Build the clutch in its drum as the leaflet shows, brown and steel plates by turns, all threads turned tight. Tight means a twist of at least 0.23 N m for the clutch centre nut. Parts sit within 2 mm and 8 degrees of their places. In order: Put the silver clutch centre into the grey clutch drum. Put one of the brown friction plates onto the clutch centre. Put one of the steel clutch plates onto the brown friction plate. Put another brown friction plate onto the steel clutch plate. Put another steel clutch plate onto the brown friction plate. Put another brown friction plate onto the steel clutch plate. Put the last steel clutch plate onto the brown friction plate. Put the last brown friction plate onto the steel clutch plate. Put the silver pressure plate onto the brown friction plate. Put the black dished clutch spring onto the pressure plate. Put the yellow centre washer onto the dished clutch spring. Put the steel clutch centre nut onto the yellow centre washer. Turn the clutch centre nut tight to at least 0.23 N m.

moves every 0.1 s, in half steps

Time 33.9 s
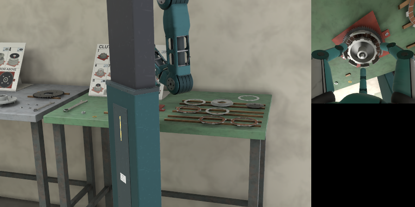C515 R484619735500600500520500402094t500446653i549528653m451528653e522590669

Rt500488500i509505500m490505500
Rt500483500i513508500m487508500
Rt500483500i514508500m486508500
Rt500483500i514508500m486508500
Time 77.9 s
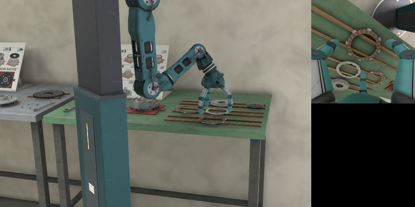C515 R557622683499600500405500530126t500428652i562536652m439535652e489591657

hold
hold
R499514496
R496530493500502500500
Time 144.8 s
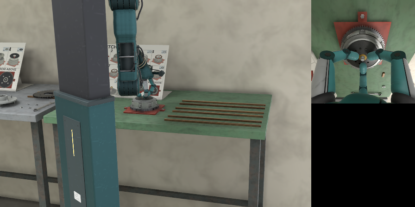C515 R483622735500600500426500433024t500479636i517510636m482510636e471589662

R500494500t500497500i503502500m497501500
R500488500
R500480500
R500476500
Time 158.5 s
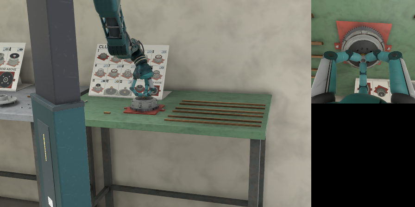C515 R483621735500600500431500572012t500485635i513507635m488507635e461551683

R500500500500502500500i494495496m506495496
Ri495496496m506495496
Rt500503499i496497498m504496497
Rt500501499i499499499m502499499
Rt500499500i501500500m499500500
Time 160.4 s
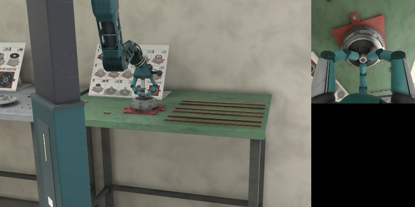C515 R483621735500600499417500444023t500480637i517510636m483510636e458564662

R502502499500396500500t500505500i496497500m504498500
R502500499502404499500t500505500m504497500
R502498499503440501500t500503498i495497497m505497497
R500500500503486501500t500507495i490494492m510494492
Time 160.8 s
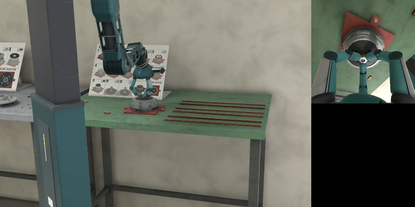C515 R483621735500600500459500409014t500485636i513508636m487508636e460566655

R500500500500540500500t500508493i488493490m512493490
R500500500500584500500t500506495i491495493m509495493
R500498500500602500500t500504497i494496495m506496495
R500498500500604500500m507496495
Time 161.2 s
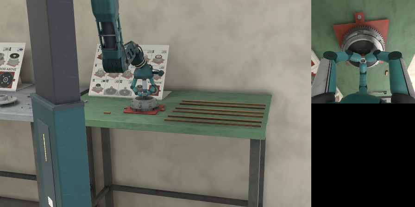C515 R483621735500600500414500449012t500485635i512507635m488507635e458565659

R500498500500606500500t500505497i493496495
R500498500499606498500
R500498500497604499500
R500498500500604500500
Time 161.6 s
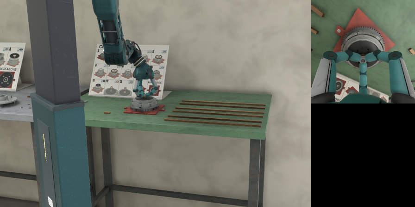C515 R483621735500600500403500525012t500485635i512507635m488507635e458559672

R500498500500604500500
R500498500498596501500t500504498i495497497m505497497
R500498500498560501500t500501499i498499499m502499499
Rt500499500i501500500m499500500
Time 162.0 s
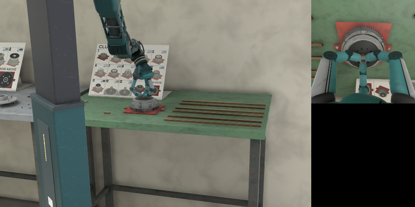C515 R483621735500600500432500573013t500485635i513508635m487507635e461551683

R500498500500502500500t500499500
R500498500500500500500t500498500i501501500m499501500
Rt500498499i502501499m498501499
Rt500498499
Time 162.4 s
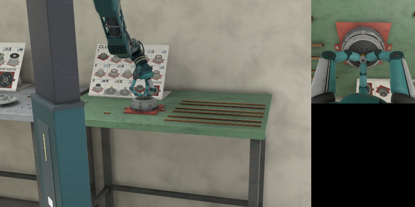C515 R483621735500600500432500573018t500482635i515509635m485509635e461551684

hold
R500500500500492500500t500499501i501501501m499501501
R500500500500456500500t500499501i502501501m498501501
R500500500500418500500t500498502i502501502m498501502
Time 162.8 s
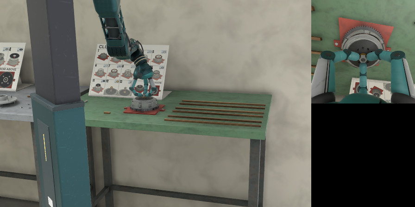C515 R483621735500600500417500556021t500481635i516509635m484510635e460553682

R499500498500400500500
R499500498502396499500
R499500498500396500500
R499500498500396500500
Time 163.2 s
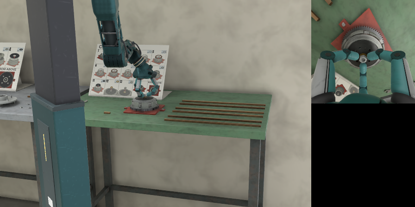C515 R483621735500600499402500481023t500480637i517510636m483510637e458561668

R501502497500396500500
R501502497502396499500t500503500i498499500m502499500
R500500500503396501500t500506500i496498500m504497500
R500500500501404502500i496498500
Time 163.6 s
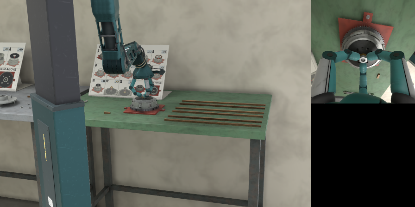C515 R483621735500600500444500417018t500483637i516509637m485509637e459566657

R502500499502440499500t500502498i496498497m504498497
R502500499502486499500t500506494i490494492m509495492
R500500500500540500500t500508493i488493490m512493490
R500500500498584501500t500505496i493496494m508496494
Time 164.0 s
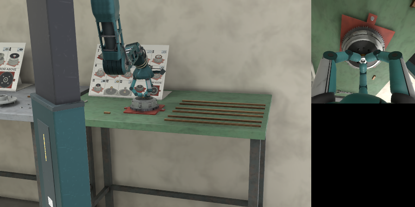C515 R483621735500600500440500420012t500485634i512507634m488507634e459566656

R500498500500602500500t500507497i492495495m509495495
R500496500502604499500t500507496i490494494m509494494
R500498500500604500500t500508495i489494493m511494493
R500498500500606500500t500508495
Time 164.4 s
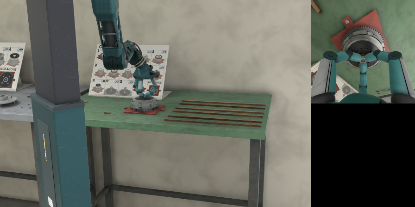C515 R483621735499600500401500485012t500486635i512507635m488507635e458563665

R500498500499606498500t500507496i491495494m509494494
R500498500497604499500t500506497i492495495m508495495
R500498500498604501500t500505497i493496495m508495495
R500498500500596500500t500504498i495497497m506497497
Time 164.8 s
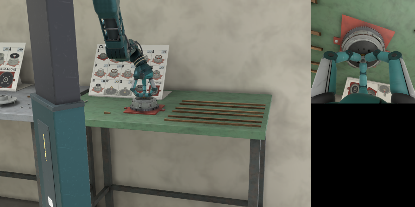C515 R483621735500600500420500560012t500485635i512507635m487507635e460555679

R500498500500560500500t500501499i498499499m502499499
Rt500500499i500500499m500500499
Rt500499499i500500499m499501499
R500498500500500500500t500498499i501501499m499501499
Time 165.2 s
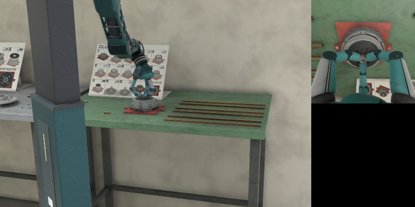C515 R483621735500600500432500573016t500484635i514508635m486508635e461551684

Rt500498500i502501500m498501500
Rt500497500i502501500m498501500
Rt500498500
R500500500500492500500t500499500i502501500
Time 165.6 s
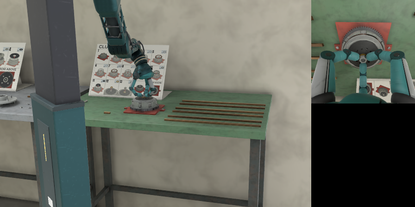C515 R483621735500600500431500573020t500481635i516509635m484509635e461551684

R500502500500456500500t500499501i502501501m499501501
R500502500500418500500
R499500498500400500500
R499500498500396500500
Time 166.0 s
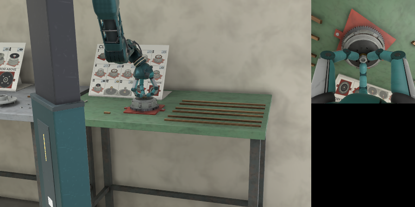C515 R483621735500600500402500520023t500480636i517510636m483510636e459557675

R499500498500396500500
R499500498500396500500
R501500497502396499500
R502500499502396499500t500503500i498499500m502499500
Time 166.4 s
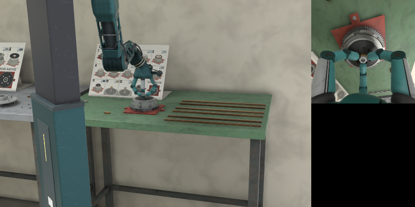C515 R483621735500600500417500444023t500480636i517510636m483510636e458564662

R502500499500396500500t500505500i496498500m504498500
R502500499500404500500t500505500
R500500500503440501500t500501499i498499499m502499499
R500502500503486501500t500505496i492496494m508496494
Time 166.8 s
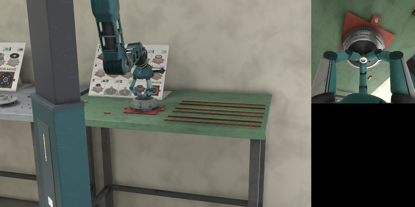C515 R483621735500600500459500409016t500484636i515508636m486508636e460566655

R499502498500540500500t500509493i487492489m514492489
R499500498498584501500t500510493i486492489m514492489
R500498500500602500500t500509494i488493491m512493491
R500498500500604500500t500508495i489494492m510494492
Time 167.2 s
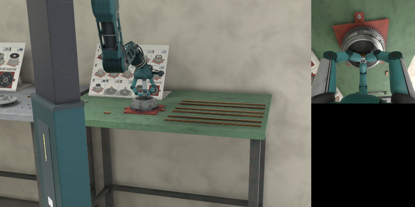C515 R483621735500600500414500449012t500485634i512507634m488507634e458565659

R500498500499604498500t500507496i490494493m510494493
R500498500499604498500i491495493m509495493
R500498500500606500500t500506496i492495494m509495494
R500498500500604500500m508495494
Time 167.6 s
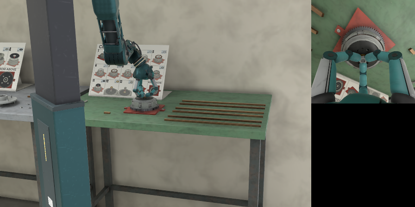C515 R483621735500600501403500525012t500485635i512507634m488507635e458559672

R500498500500604500500t500505497i493496495
R500498500500598500500m507495495
R500498500498560501500
R500498500498520501500
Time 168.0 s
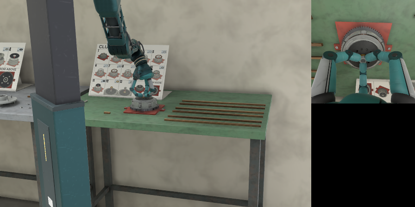C515 R483621735500600500432500573012t500485635i513507635m488507635e461552683

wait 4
R500496500
hold
hold
Rt500502499i497498498m503498498
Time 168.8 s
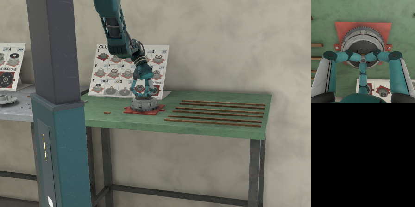C515 R483621735500600500432500573013t500485635i513507635m488507635e461551684

Rt500500499i499500500m501500500
Rt500499500i501500500m499500500
Rt500499500i501501500m499501500
Rt500498499i502501499m498501499
Rt500498499m498501499
hold
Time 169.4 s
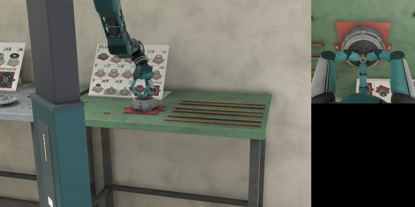C515 R483621735500600500432500573019t500482635i515509635m485509635e461551684

Rt500499501i501501501
R499500498500478500500t500499501m498501501
R499500498500436500500t500499501i502501501
R500502500500406500500t500499501
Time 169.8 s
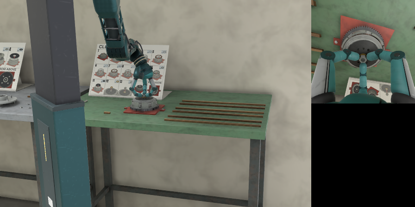C515 R483621735500600500412500548022t500481636i517510636m483510636e460554680

R499500498500396500500
R499500498502394499500
R499500498502396499500
R501500497500396500500
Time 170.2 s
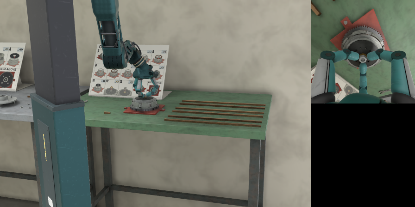C515 R483621735500600500404500471023t500480636i518510636m483510636e458562666

R502500499500396500500
R502502499502396499500t500505500i496498500m504498500
R499502498502396499500
R500500500502420499500i496498500
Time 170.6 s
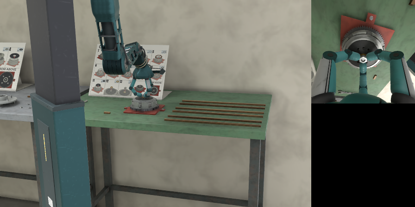C515 R483621735501600500451500413017t500483637i515509636m486508636e459566656

R502500499501462502500t500502498i497498498m502499498
R502500499501514502500t500506495i491495493m508495494
R499500498500566500500t500510492i486492488m514492489
R497500499500596500500t500508494i489494491m511493491
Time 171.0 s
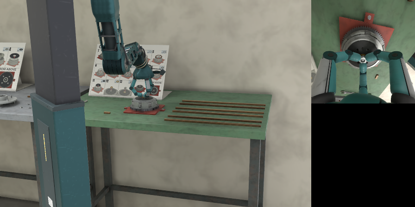C515 R483621735500600500433500426013t500485635i513508635m487507635e459566656

R500498500500604500500t500508495
R500498500499604498500t500508495i489493492m511493492
R500498500499606498500
R500498500500606500500i490494492m511494492
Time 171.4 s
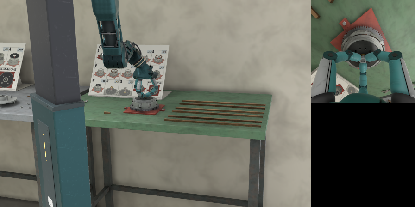C515 R483621735500600501400500496013t500485635i513508635m487507635e458562667

R500498500500604500500
R500498500498604501500t500507496i491494493m510494493
R500498500498604501500
R500498500497580499500t500503498i495497497m505497497
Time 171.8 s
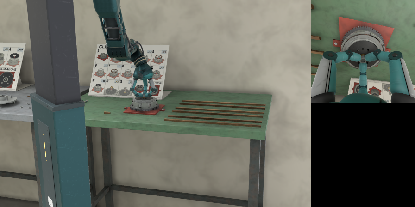C515 R483621735500600500425500566013t500485635i513508635m487507635e460554681

R501496497499538498500t500500499i499500500m501500500
R501498497500510500500t500499500i501500500m499500500
R500498500t500499500i501501500m499501500
R500498500t500498499i502501499m498501499
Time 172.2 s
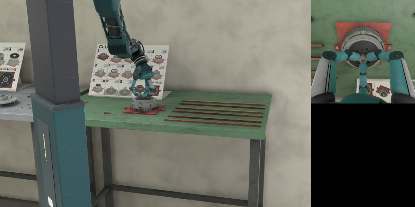C515 R483621735500600500432500573017t500483635i514508636m485508636e461551684

hold
Rt500498500
hold
R500500500500476500500i501501501m499501501
R500500500500434500500t500499501
